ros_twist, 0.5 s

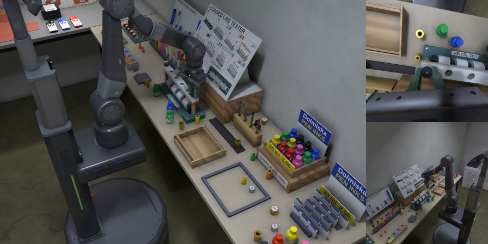R 439 -47 150, 0 0 -100, -25 97 0, 25. Base. Camera -170 -1174 1088, 33 68 -65, 89 -45 -1

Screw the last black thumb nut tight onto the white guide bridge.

twist: {linear: {x: 0.000, y: 0.001, z: 0.000}, angular: {x: 0.00, y: 0.00, z: 0.79}}
gripper: {position: 0.040}
cmd_vel: {linear: {x: 0.000, y: 0.000}, angular: {z: 0.000}}
